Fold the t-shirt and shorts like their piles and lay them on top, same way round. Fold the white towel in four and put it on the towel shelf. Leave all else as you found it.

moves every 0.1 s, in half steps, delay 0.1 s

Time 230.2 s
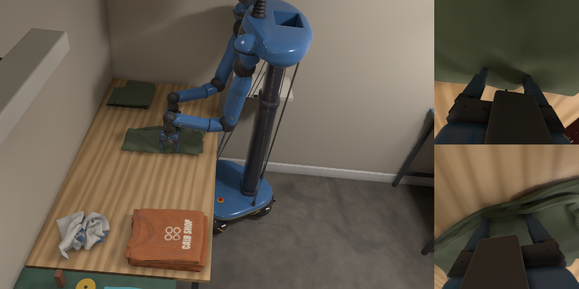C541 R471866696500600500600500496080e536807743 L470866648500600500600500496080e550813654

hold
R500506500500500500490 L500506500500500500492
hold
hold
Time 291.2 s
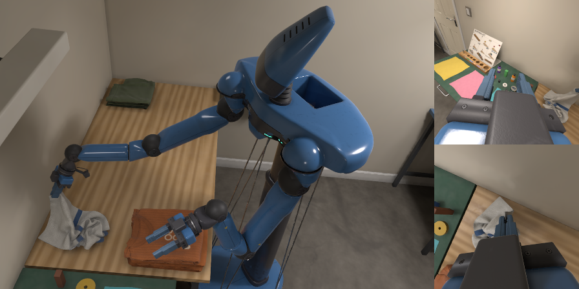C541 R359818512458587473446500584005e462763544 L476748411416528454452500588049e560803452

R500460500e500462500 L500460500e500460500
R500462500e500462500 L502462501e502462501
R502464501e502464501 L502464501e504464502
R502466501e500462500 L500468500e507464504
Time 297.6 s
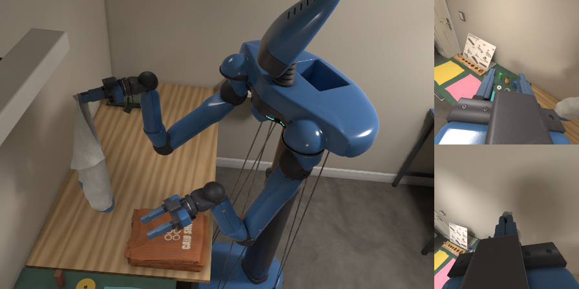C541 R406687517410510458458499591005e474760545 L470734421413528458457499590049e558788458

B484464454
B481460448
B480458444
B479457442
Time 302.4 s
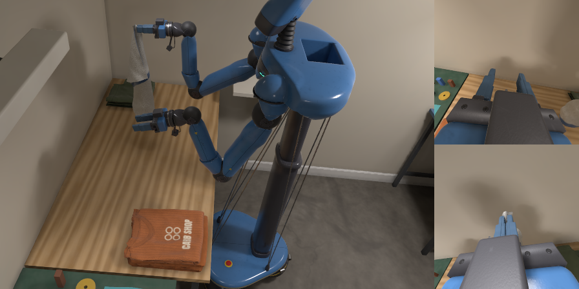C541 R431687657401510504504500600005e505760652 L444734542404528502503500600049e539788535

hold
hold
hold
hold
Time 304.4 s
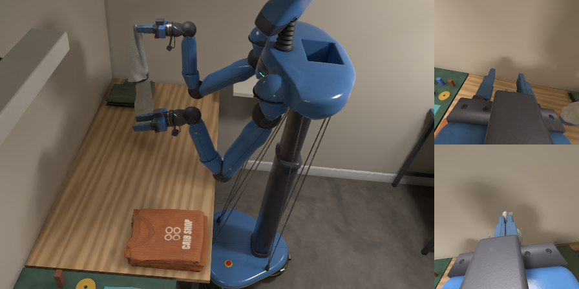C541 R431687657401510504504500600005e505760652 L444734542404528502503500600049e539788535

hold
hold
hold
hold
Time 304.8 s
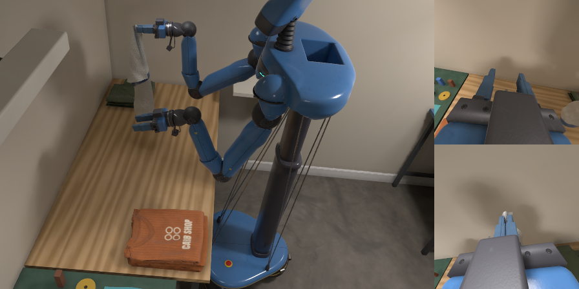C541 R431687657401510504504500600005e505760652 L444734542404528502503500600049e539788535

hold
hold
hold
hold
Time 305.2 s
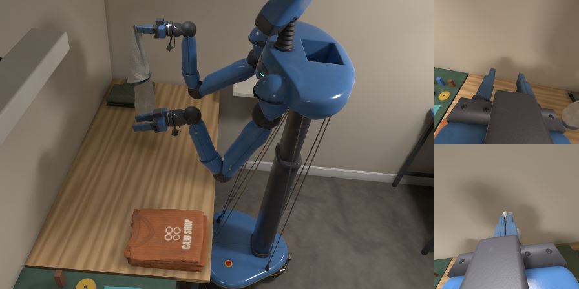C541 R431687657401510504504500600005e505760652 L444734542404528502503500600049e539788535

hold
hold
hold
hold
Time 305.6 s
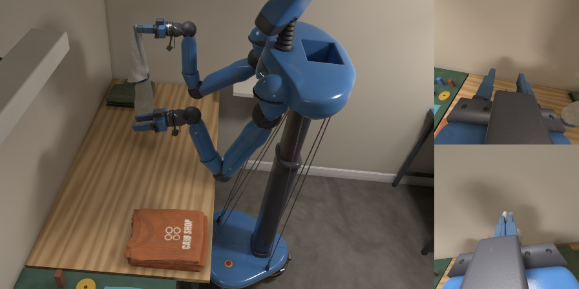C541 R431687657401510504504500600005e505760652 L444734542404528502503500600049e539788535

hold
hold
hold
hold
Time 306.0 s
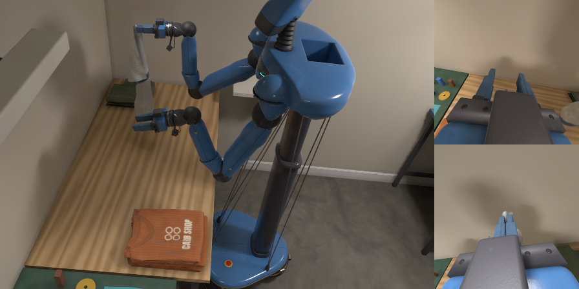C541 R431687657401510504504500600005e505760652 L444734542404528502503500600049e539788535

hold
hold
hold
hold
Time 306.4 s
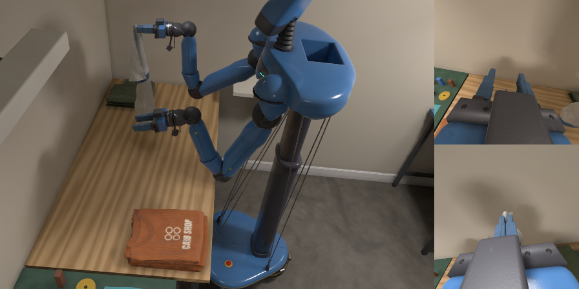C541 R431687657401510504504500600005e505760652 L444734542404528502503500600049e539788535

hold
hold
hold
hold
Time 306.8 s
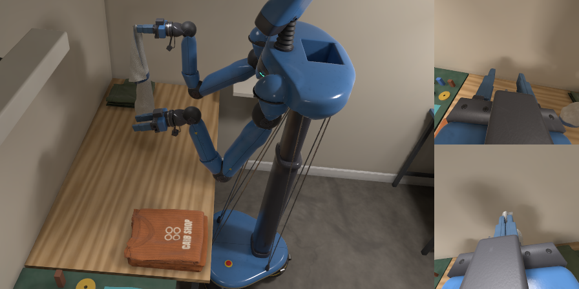C541 R431687657401510504504500600005e505760652 L444734542404528502503500600049e539788535

hold
hold
hold
hold
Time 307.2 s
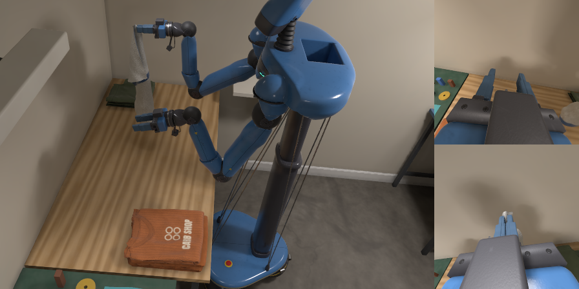C541 R431687657401510504504500600005e505760652 L444734542404528502503500600049e539788535

hold
hold
hold
hold
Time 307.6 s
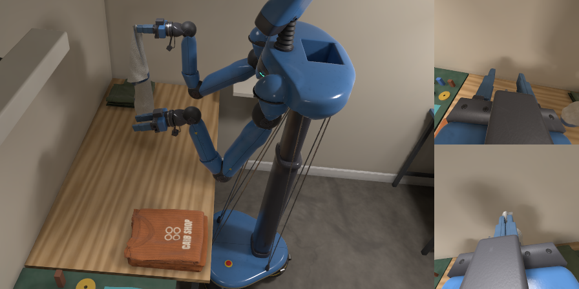C541 R431687657401510504504500600005e505760652 L444734542404528502503500600049e539788535

hold
hold
hold
hold
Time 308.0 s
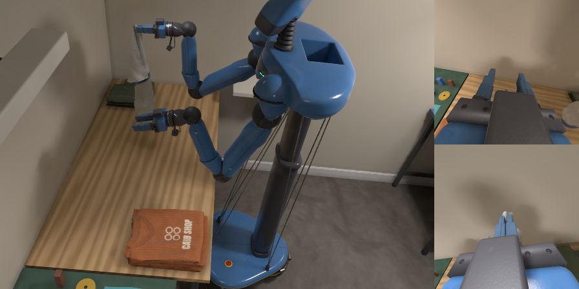C541 R431687657401510504504500600005e505760652 L444734542404528502503500600049e539788535

hold
hold
hold
hold
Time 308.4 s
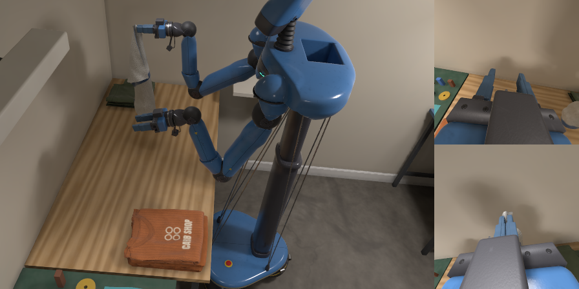C541 R431687657401510504504500600005e505760652 L444734542404528502503500600049e539788535

hold
hold
hold
hold
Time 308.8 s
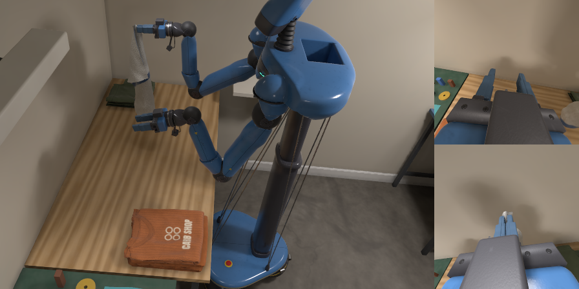C541 R431687657401510504504500600005e505760652 L444734542404528502503500600049e539788535

hold
hold
hold
hold
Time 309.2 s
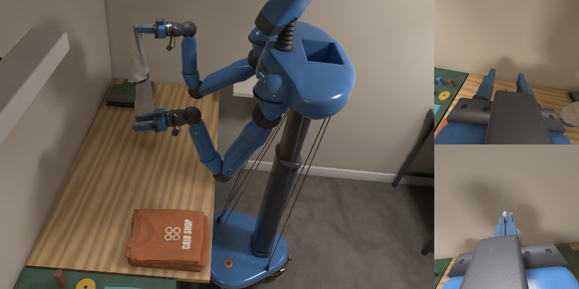C541 R431687657401510504504500600005e505760652 L444734542404528502503500600049e539788535

hold
R498498492 L503508515502502505500
R494500481 L504518531502506510500
R493500476 L504522536502508513500
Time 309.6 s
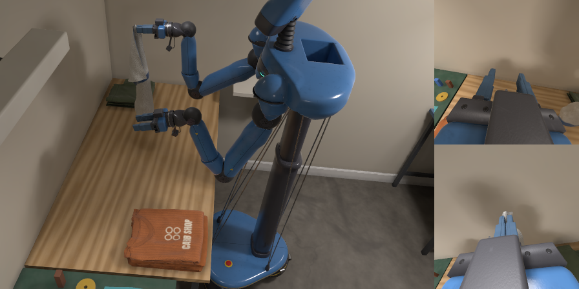C541 R430687656401510504504500600005e505760651 L444735544403525504504499600049e541788536

R489498474 L505520534504508514497
R488498471500502500500 L505520534502506513500
R487500468500506500500 L504522536501506514500
R485502465500506500500 L504522536501508514500
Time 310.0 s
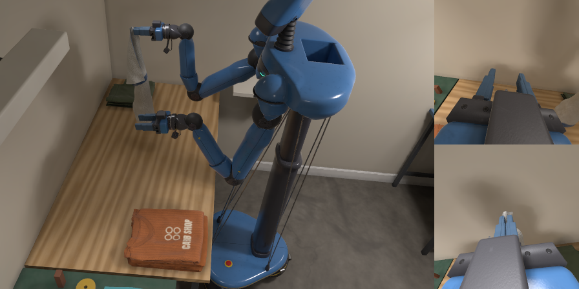C541 R428688650401510505505500600005e504760646 L445740552402515509509498600049e552791535

R483502459500506500500 L505520534502508513495
R482502457500506500500 L504520536502508513500
R481502456500506500500 L504522536502506513500
R481502454500508500500 L504520536502506513500
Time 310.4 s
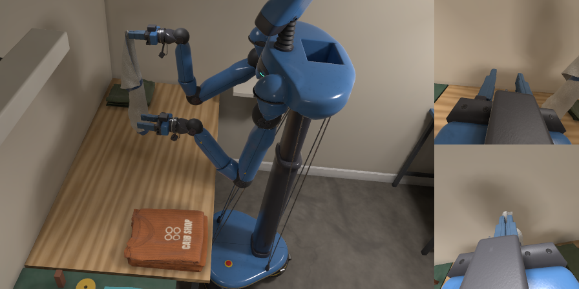C541 R424688641401510510510500600005e503759637 L446745560401505515515498599044e562793534

R480502453 L504520536502508513500
R481502451500506500500 L505522534502508513500
R481502451499506502500 L505522534502508513496
R480504453500506500500 L504520536502508513500
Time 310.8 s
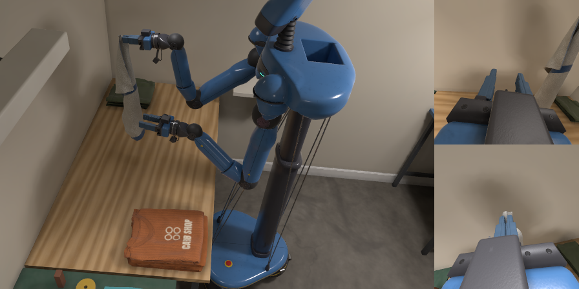C541 R419689630402511515515500599005e503758627 L446750568402495520520498598044e568794533

R481504456500506500500 L504520536502506513495
R484502458500506500500 L504520536502506513500
R485500460500506500500 L504520536502508513500
R485500465500506500500 L505520534502508513500
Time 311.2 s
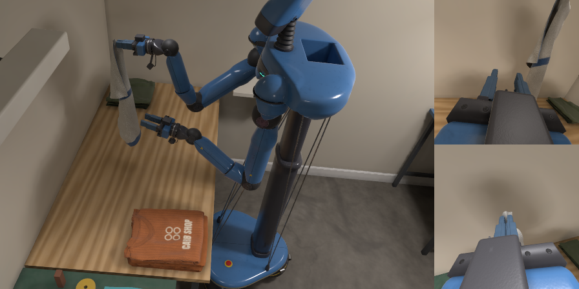C541 R414690619403511520520500598005e504756617 L447755577405484526526498596039e571794531

R487500468500506500500 L505520534502506513500
R492500473 L505520534502506513497
R493500478500502500500 L504518531503506511500
R493498483 L504514527502506508500
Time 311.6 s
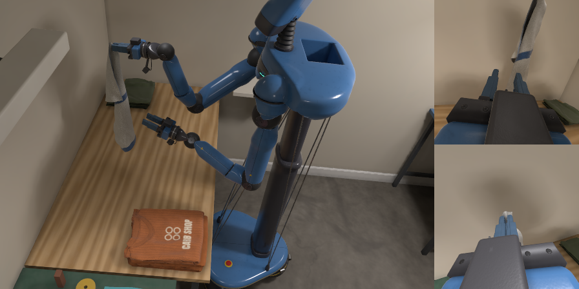C541 R412690613403511523523500597005e504754613 L448759584408475530531499595036e571794531

R495498488499502502500 L502512522501504507500
R498498490 L501512519501504507500
R497500489 L503510520501504507500
R498500492 L502508513
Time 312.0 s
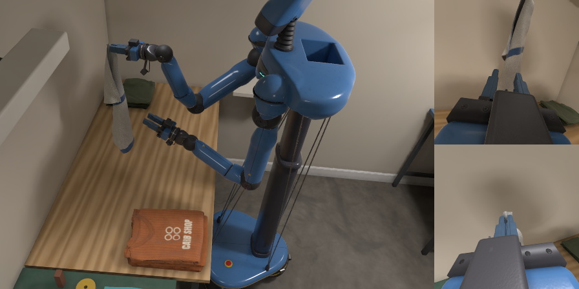C541 R411690611403510524524500597005e504754611 L448762589410471532534500594036e570794532

L502502505501502503500
hold
R502498501500502500500
hold
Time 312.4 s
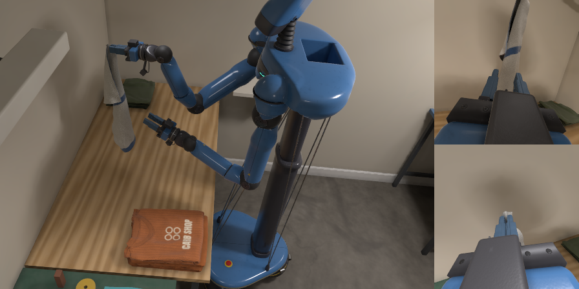C541 R410690610404510524524500597005e504753611 L448763590411469533535500594036e570794532

hold
hold
hold
hold
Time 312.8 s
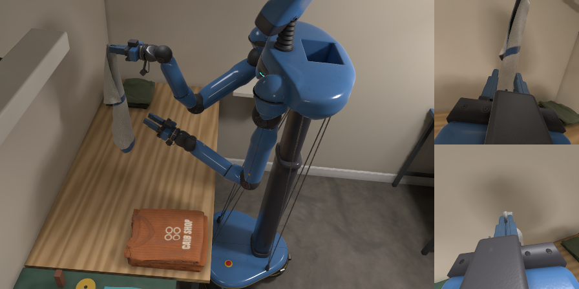C541 R410690610404510525525500597005e504753611 L448763590411469533535500594036e570794532

R503500504 L501498498
hold
hold
R500498500 L502500501
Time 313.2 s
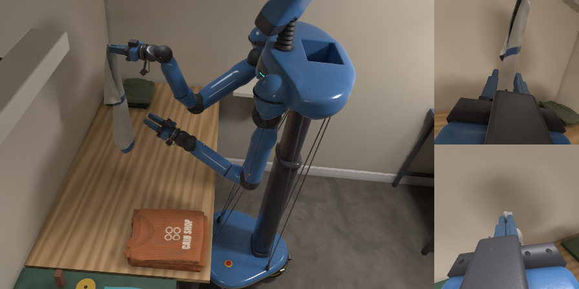C541 R411690610404510524525500597005e504753611 L448762590411469533535500594036e570794532

hold
hold
hold
hold
